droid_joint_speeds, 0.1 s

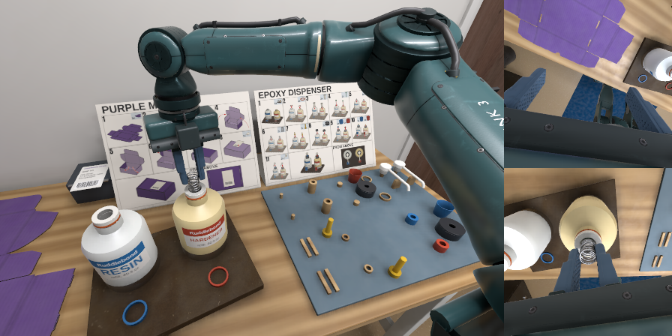R joints 112 16 -101 83 114 -89 57, 470 -30 221, -4 0 -100, 13 -99 -1, 22. L joints -19 131 35 70 125 -111 15, 412 442 423, 0 0 -100, 16 -99 0, 110. Torso joints 345. Base. Head -19 36. Camera 112 -28 488, 76 -26 -59, -32 -95 0

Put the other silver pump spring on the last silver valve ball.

[-0.02, 0.00, -0.01, 0.01, -0.01, 0.01, 0.01, 0.89, 0.00, 0.00, 0.00, 0.00, 0.00, 0.00, 0.00, 0.00, 0.000, 0.000, 0.000, 0.00, 0.00, 0.00]
